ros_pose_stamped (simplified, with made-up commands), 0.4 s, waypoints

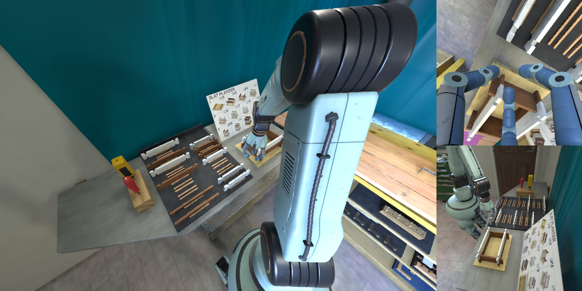R 303 -244 135, -1 -2 -100, 100 1 -1, 32, tips 0 -24 147, 21 12 146, -21 12 146. Base. Head -36 47. Camera 36 163 691, 55 -40 -73, -59 -81 0
pose: {position: {x: 0.3026, y: -0.2443, z: 0.1350}, orientation: {x: 0.705, y: 0.709, z: -0.010, w: 0.003}}
gripper: {position: 0.0324}
thumb: {thumb_x: 0.0000, thumb_y: -0.0241, thumb_z: 0.1467}
index: {index_x: 0.0211, index_y: 0.0117, index_z: 0.1465}
middle: {middle_x: -0.0212, middle_y: 0.0119, middle_z: 0.1463}
base: {forward: 0.0000, left: 0.0000, turn_left: 0.000}
head: {pan: -0.629, tilt: 0.821}

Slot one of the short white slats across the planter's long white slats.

pose: {position: {x: 0.2860, y: -0.1347, z: 0.0898}, orientation: {x: 0.705, y: 0.709, z: -0.002, w: 0.000}}
thumb: {thumb_x: 0.0000, thumb_y: -0.0242, thumb_z: 0.1467}
index: {index_x: 0.0213, index_y: 0.0117, index_z: 0.1464}
middle: {middle_x: -0.0214, middle_y: 0.0119, middle_z: 0.1462}
base: {forward: -0.0003, left: 0.0002, turn_left: 0.000}
